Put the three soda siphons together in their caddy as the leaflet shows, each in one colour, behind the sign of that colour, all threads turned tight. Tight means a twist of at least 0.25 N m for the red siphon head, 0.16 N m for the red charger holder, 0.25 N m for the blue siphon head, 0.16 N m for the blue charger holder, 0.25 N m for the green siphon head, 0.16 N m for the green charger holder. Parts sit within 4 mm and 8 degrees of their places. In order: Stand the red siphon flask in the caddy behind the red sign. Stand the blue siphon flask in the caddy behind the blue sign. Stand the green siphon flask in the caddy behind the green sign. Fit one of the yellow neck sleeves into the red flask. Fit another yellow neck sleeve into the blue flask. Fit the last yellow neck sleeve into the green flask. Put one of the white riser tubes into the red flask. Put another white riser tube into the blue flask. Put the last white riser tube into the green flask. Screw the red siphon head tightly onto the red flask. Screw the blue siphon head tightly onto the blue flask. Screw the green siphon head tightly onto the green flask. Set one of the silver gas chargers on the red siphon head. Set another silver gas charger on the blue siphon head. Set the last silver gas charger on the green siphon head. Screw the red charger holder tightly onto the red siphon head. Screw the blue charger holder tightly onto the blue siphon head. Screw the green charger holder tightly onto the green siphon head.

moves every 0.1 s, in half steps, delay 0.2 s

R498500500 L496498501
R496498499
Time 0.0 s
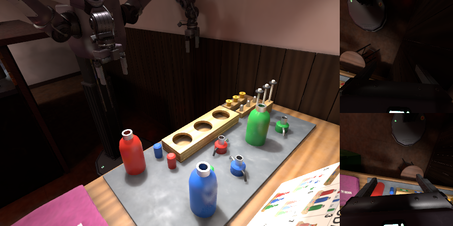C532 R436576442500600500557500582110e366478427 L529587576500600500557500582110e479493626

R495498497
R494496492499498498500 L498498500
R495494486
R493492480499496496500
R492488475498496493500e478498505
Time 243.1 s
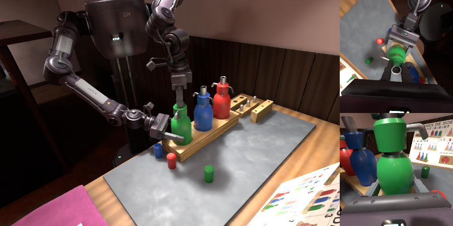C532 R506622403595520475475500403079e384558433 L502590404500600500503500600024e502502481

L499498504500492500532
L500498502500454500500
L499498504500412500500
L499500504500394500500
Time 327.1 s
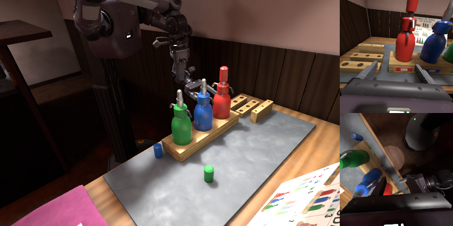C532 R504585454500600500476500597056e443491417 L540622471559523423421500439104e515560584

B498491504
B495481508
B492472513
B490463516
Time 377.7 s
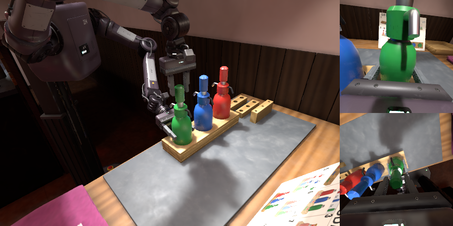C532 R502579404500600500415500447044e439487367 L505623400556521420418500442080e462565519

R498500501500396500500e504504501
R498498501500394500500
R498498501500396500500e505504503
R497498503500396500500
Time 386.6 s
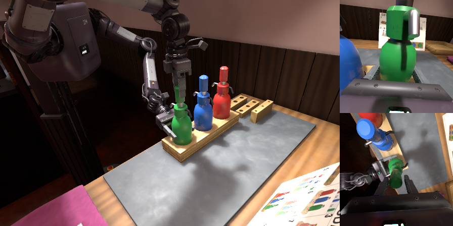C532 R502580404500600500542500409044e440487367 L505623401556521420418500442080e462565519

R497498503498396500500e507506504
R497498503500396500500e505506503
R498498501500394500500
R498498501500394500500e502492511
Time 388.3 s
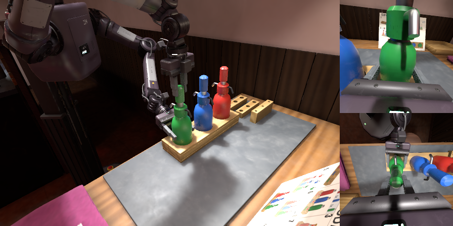C532 R502580404500600500572500570032e438484369 L505623401556521420418500442080e462565519

hold
R496500501500546500500
R496500501500590500500
R498500501500602500500
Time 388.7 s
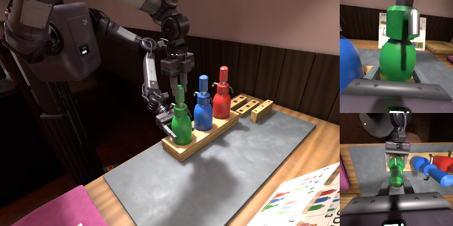C532 R502580404500600500572500570032e438484369 L505623401556521420418500442080e462565519

R498500501500604500500
R498500501500606500500
R498500501500604500500e509518496
R498500501500604500500
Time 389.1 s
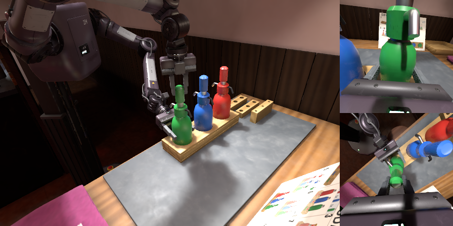C532 R502580404500600500600500503032e440489366 L505623401556521420418500442080e462565519

R498500501500604500500
R498500501498604500500e506506501
R498500501498604500500
R498500501499604498500e505500505
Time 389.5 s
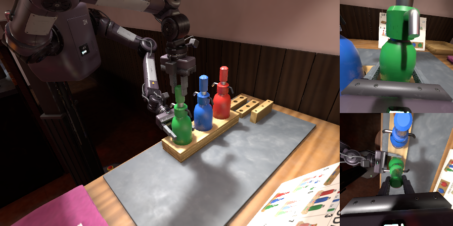C532 R502580404500600500572500430032e441493364 L505623401556521420418500442080e462565519

R500500500498606500500e502498507
R500500500498604500500e505502505
R498500501498604500500e504500507
R498500500498604500500
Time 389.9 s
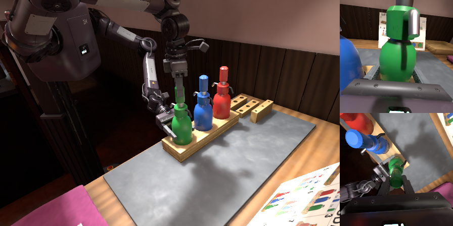C532 R502580404500600501499501400032e441493364 L505623400556521420418500442080e462565519

R498500500498604500500e504500507
R498500500498606500500
R498500500498604500500e505500505
R498500500498604500500e504496507
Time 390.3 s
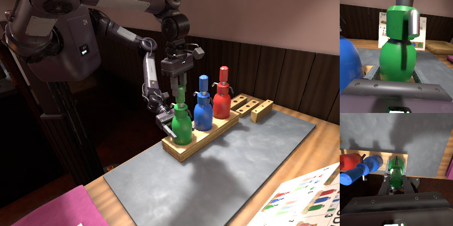C532 R502580404500600501428500431032e441493364 L505623400556522420418500442080e462565519

R498500500498604500500e507502506
R498500501500604500500e504500507
R498500500500606500500
R498500501498604500500e505502505
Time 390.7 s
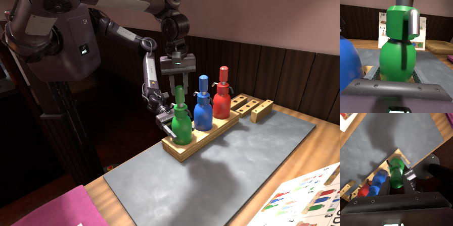C532 R502580404500600500400500504032e441493364 L505623400556521420418500443080e462565519

R498500500500604500500e503498505
R496500499500606500500e503498505
R496500501498606500500e505502505
R496500501498604500500
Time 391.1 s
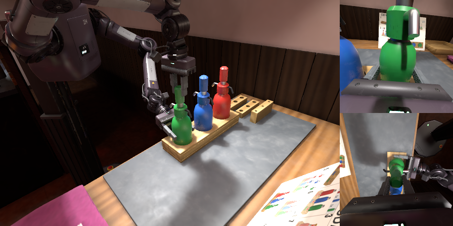C532 R502580404500600500426500567032e441493364 L505623400556521420418500443080e462565519

R498500501500600500500e505502505
R498500500500584500500
R496500501498562500512e505502505
R496500501498536500500
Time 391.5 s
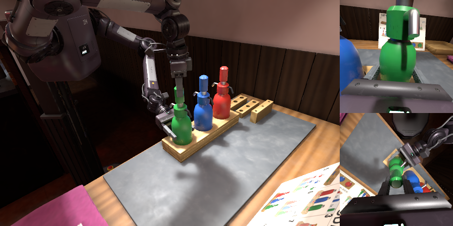C532 R502580404500600500497500600032e441493364 L505623400556521420418500443080e462565519

hold
hold
hold
hold
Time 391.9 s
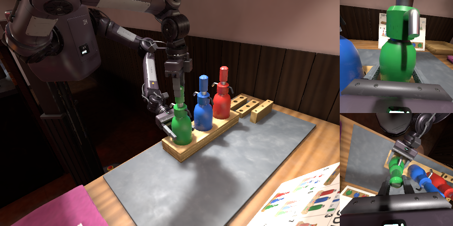C532 R502580404500600500536500593036e441494363 L505623401556521420418500442080e462565519

R499496504500492500500
R500496502500454500500
R498498501500416500500
R495498503500400500500e499480514
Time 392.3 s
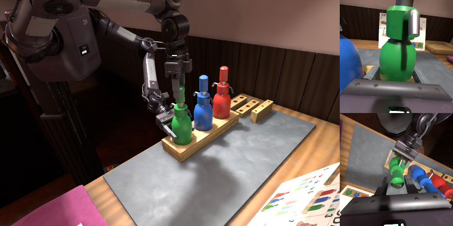C532 R502580404500600500534500594044e441494364 L505623401556521420418500442080e462565519

R497500503500396500500
R498498501499394498500
R498498501500394500500
R498498501500396500500
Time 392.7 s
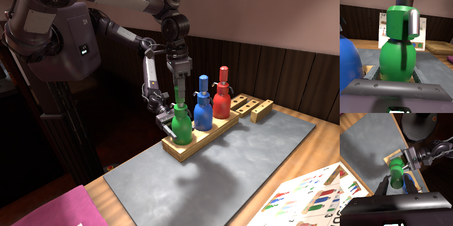C532 R502580404500600500473500596044e440490365 L505623401556521420418500442080e462565519

R498498501500396500500e504496509
R498498501498396500500e505504503
R497498503500396500500
R498498501500396500500e505504503
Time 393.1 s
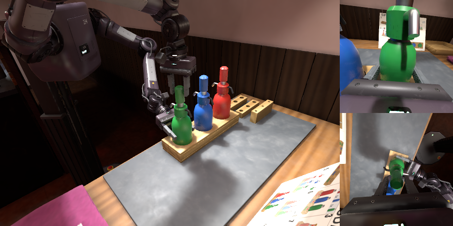C532 R502580404500600500408500538044e440487367 L505623401556521420418500442080e462565519

R498498501500396498500
R498500501500396500500e505504503
R498498501498394500500
R497498503498394500500e505504505
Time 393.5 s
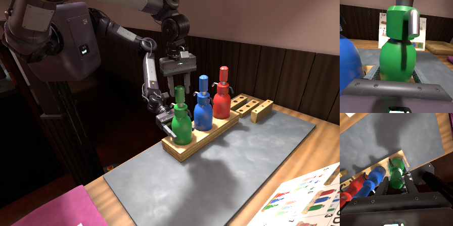C532 R502580404500600500408500460044e439487367 L505623401556521420418500442080e462565519

R497498503500396500500
R498500501500396500500e506506501
R498496501500396500500e506508499
R496498501500396500500
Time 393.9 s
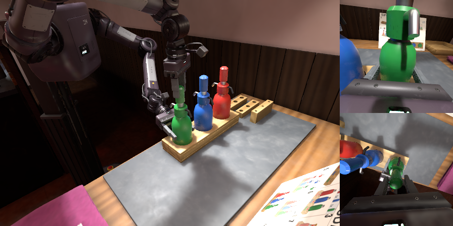C532 R502580404500600500465500406044e440487367 L505623401556521420418500442080e462565519

R498498501500396500500e505504503
R497498503500396500500
R498500501500396500500e505504503
R498498501498394500500e505504503
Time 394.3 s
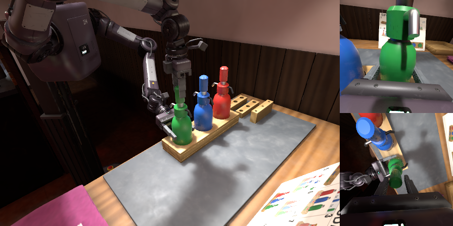C532 R502580404500600500544500410044e440488367 L505623401556521420418500442080e462565519

R498498501500394500500e505504503
R498498501500396500500e505502505
R498498501500396500500
R497498503500396500500e504500507
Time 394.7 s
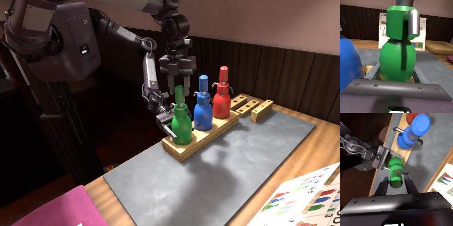C532 R502580404500600500595500470044e440488367 L505623401556521420418500442080e462565519

R497498503500398500500
R498500501500416500500
R498498501498438500500
R496498501500466500500
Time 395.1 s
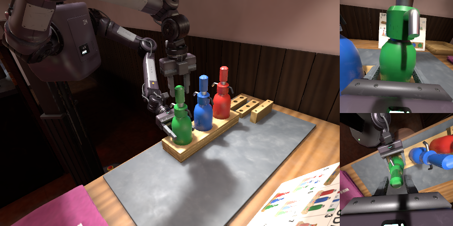C532 R502580404500600500588500547044e439487367 L505623401556521420418500442080e462565519

R496498501500490500500
R498498501
R499498504500500500478
hold
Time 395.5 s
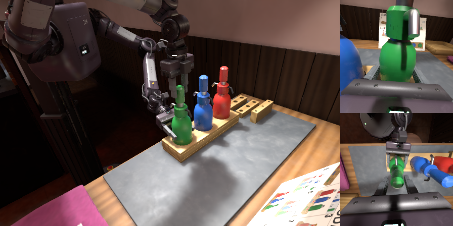C532 R502580404500600500571500570044e439485368 L505623401556521420418500442080e462565519

R498498501
hold
hold
hold
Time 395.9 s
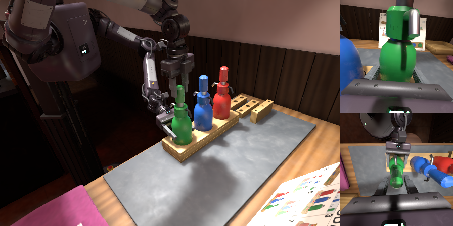C532 R502580404500600500571500571041e439485369 L505623401556521420418500442080e462565519

hold
hold
R496498501500544500500
R496498501500588500500
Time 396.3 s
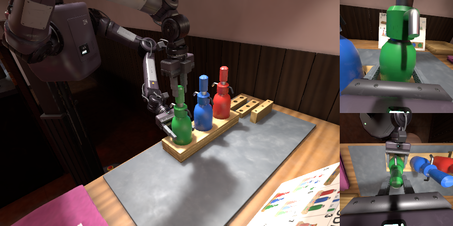C532 R502580404500600500571500571032e439485369 L505623401556521420418500442080e462565519

R498500501500602500500
R498500501500602500500
R498500501498602500500
R498498501498604500500
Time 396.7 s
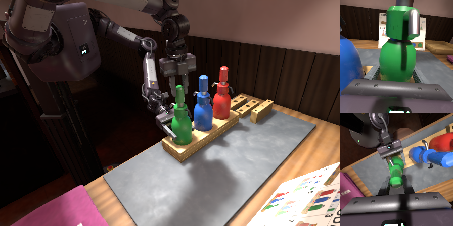C532 R502580404500600500597500525032e440488366 L505623401556521420418500442080e462565519

R498498501500604500500
R498498501500602498500e506506501
R498498501499602498500e504496507
R498498501498602500500e505502505
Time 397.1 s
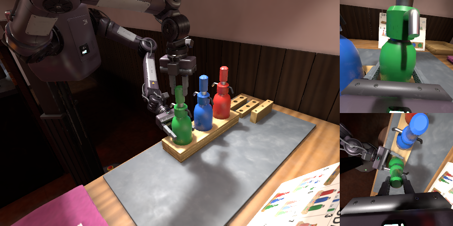C532 R502580404500600500586501449032e441493364 L505623401556521420418500442080e462565519

R500498502498604500500e504500507
R500500502498604500500
R498500501498602500500e504500507
R498500500499602498500
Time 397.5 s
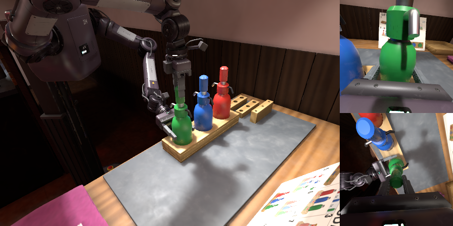C532 R502580404500600501524501403032e441493364 L505623400556521420418500442080e462565519

R498500500498602500500e503500505
R498500500498602500500e504496509
R498500500498604500500e505500505
R498500500498604500500e506500508
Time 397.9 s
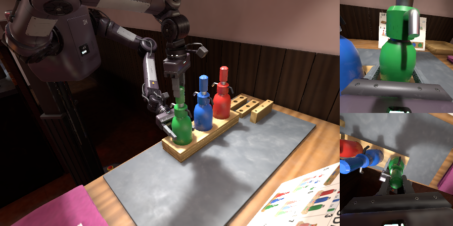C532 R502580404500600501448501414032e441493364 L505623400556521420418500442080e462565519

R498500500498602500500
R498500500498602500500e506500508
R498500500498604500500
R496500499498604500500e504500507
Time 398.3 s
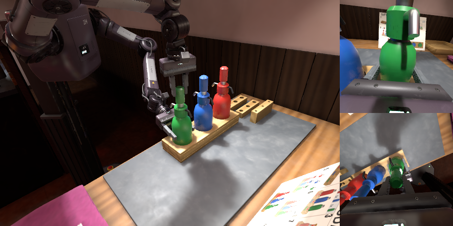C532 R502580404500600501403500477032e441494363 L505623400556521420418500442080e462565519

R496500499498602500500e504496509
R496500499500596500500
R498500500500570500500e506500508
R498500500500542500500
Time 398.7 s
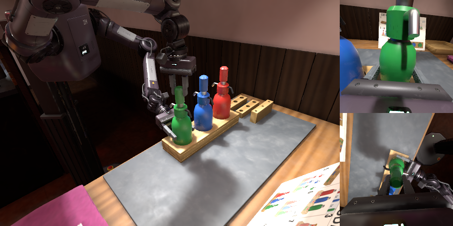C532 R502580404500600500415500553032e441493364 L505623400556521420418500443080e462565519

R496500501498530500500e504494509
R496500501498530500500
R496500501500538500500
R498500501500546500500
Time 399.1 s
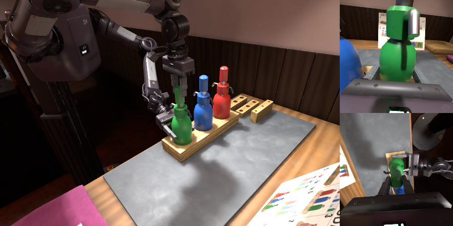C532 R502580404500600501439500580032e441492364 L505623400556521420418500443080e462565519

R498498500500550500500e507504506
R498498500500552500500e503492511
R498498501498552500500
R498498501498548500500
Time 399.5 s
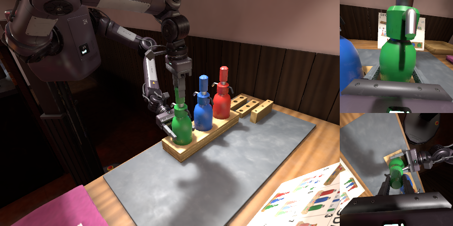C532 R502580404500600500469500595032e441493363 L505623400555521419417500444080e462565519

R498498501500530500500
R498498501500512500500
hold
hold
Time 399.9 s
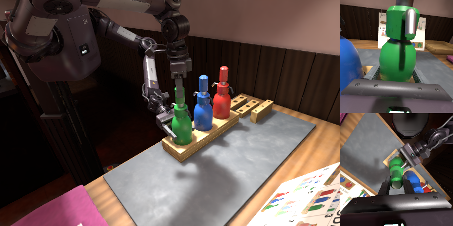C532 R502580404500600500499500600032e441494363 L505623400556521420418500443080e462565519

R498498501498518500500
R498498501498536500500
R500498500500544498500e503504503
R498498500500546498500
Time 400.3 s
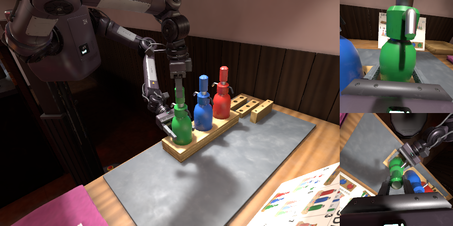C532 R502580404500600500505500600032e442494363 L505623400556521420418500443080e462565519

R498498500498546500500
R498498501500542500500
R498498501498526500500
hold
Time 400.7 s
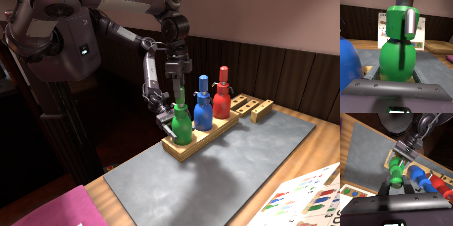C532 R502580404500600500536500593033e442495363 L505623400555521419418500443080e462565519

hold
R496498501500502500524 L497498503500498500524
hold
hold
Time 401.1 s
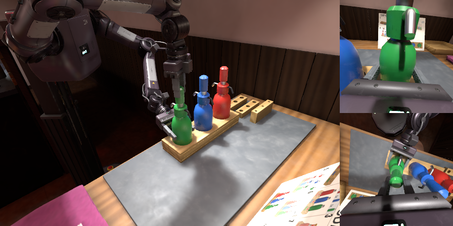C532 R502580404501600500546500589032e442496362 L505623400556520419418500443080e462565519

hold
hold
L500498502
R499496504 L497498503
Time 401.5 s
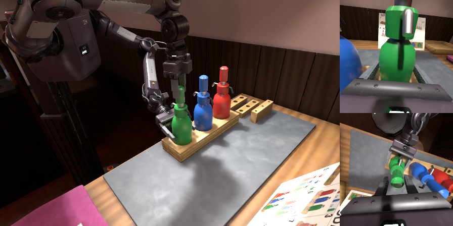C532 R502580404501600500546499589043e441496362 L505623401556521420418500443094e462565519

R497482503e501482515 L488494516
R497466503e495468519 L478490532
R495454503e494470517 L469486542500500500500
R495446503e494474515 L465486549
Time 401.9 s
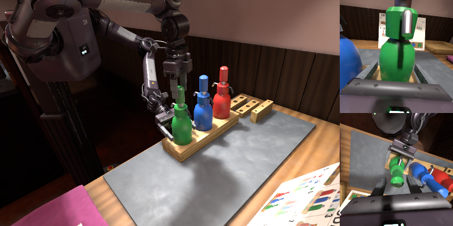C532 R502579404500600500547500588056e441494363 L504622402556521420418500443104e462565521

R497444503e493470519 L465486549
R500448502e492466525 L465488549
R498454501e495472521 L466486547
R498464501e498484516 L466486547
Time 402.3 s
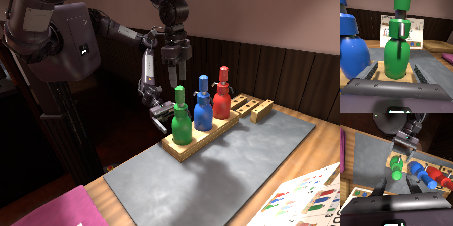C532 R502568404501600500547500588056e438487365 L497620412556521420418500443104e462563530

R498480501 L472488540
L476490531e483506537
L486492517e484510525
hold
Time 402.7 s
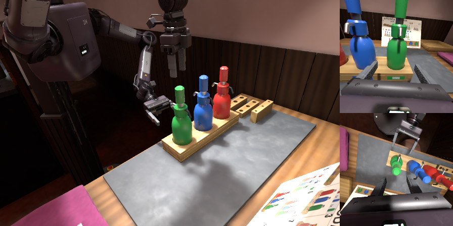C532 R502560404500600500547500588056e436482368 L490617422556521420418500443104e461560539

hold
hold
hold
hold
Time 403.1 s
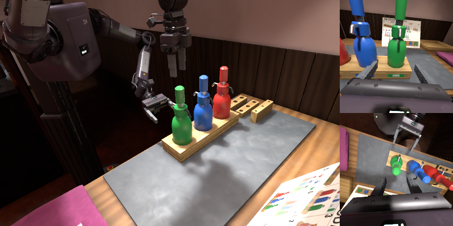C532 R502560404500600500547500588056e436482368 L488616424556521420418500443104e458561543

hold
hold
hold
hold
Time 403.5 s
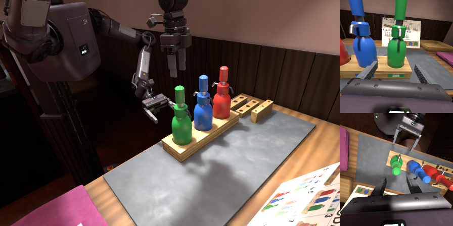C532 R502560404500600500547500588056e436482368 L488616424556521420418500443104e458561543

hold
hold
hold
hold
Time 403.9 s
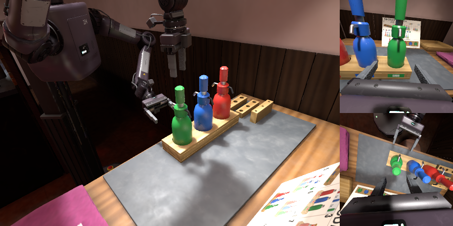C532 R502560404500600500547500588056e436482368 L488616424556521420418500443104e458561543

done
